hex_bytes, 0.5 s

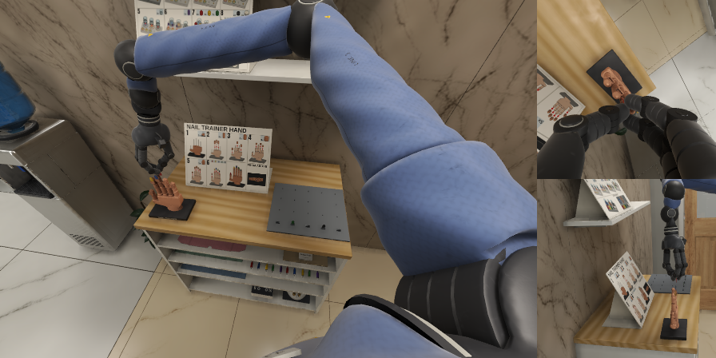R -402 492 577, -21 98 -6, -73 -19 -65, 0, tips 0 -7 176, 15 6 178, -15 6 177. Head -26 43. Camera 745, 0 69 72, 100 0 0

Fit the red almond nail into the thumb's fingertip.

5949C5B3F80680C7D8FF1800800800800800800800800800800800
